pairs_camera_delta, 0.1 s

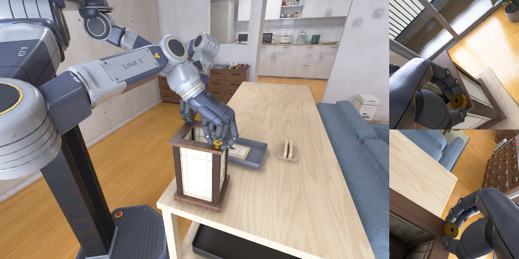R 60 32 491, 3 88 48, 93 15 -34, 19, tips 15 30 124, 24 63 125, 6 64 125, -10 42 57, -22 42 51. L -12 -41 631, 4 88 47, 39 -45 80, 19, tips 15 -28 124, 24 -63 125, 6 -61 125, -10 -42 56, -22 -41 52. Base. Camera 512, -3 -88 -47

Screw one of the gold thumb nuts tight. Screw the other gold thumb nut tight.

R: position x=+1 y=+0 z=-1 rotation rx=+0.3 ry=+19.1 rz=+10.3 grip=-15 thumb thumb_x=+0 thumb_y=+10 thumb_z=-3 index index_x=-1 index_y=-5 index_z=-1 middle middle_x=+1 middle_y=-5 middle_z=-2 ring ring_x=-1 ring_y=+0 ring_z=-1 little little_x=+0 little_y=+0 little_z=+0 | L: position x=+1 y=-1 z=+1 rotation rx=+0.8 ry=+19.5 rz=+10.6 grip=-15 thumb thumb_x=+0 thumb_y=-9 thumb_z=-2 index index_x=-1 index_y=+7 index_z=-2 middle middle_x=+0 middle_y=+6 middle_z=-2 ring ring_x=-1 ring_y=+0 ring_z=-1 little little_x=+0 little_y=+0 little_z=+0 | base forward=+0 left=+0 turn_left=+0.0
